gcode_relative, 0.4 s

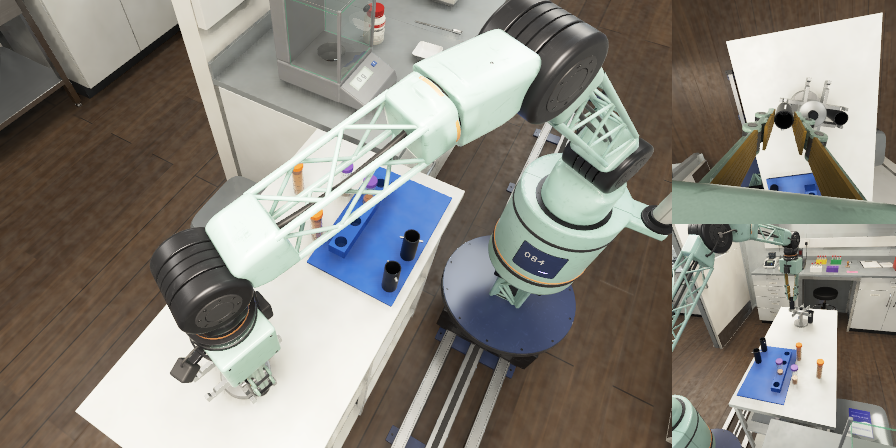R 868 -407 203, -1 0 -100, -29 -96 0, 36. Base. Camera 992 -169 982, -48 -28 -83, -51 86 0

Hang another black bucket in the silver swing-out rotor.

G91 G1 X0.3 Y0.0 Z-49.9 A0.0 B0.0 C0.0 S27.2
